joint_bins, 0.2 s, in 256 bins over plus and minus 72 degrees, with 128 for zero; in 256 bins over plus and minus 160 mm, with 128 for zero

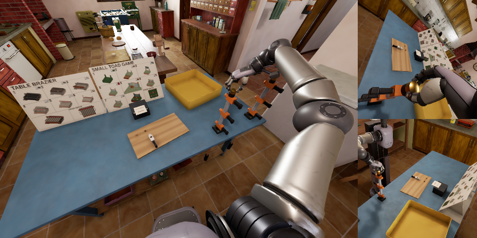R joints 127 58 52 47 -37 -89 -73, 522 -399 323, -1 -1 -100, 50 87 -1, 23, tips 13 21 105, 20 57 105, 5 57 105, -8 34 52. Torso joints 828. Base. Head -15 49. Camera 127 -23 658, 64 -17 -75, -26 -97 0

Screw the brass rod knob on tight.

147 141 119 157 101 151 180 27 128 127 128 128 128 128 128 128 128 128 128 127 128 128 128 128 128 128
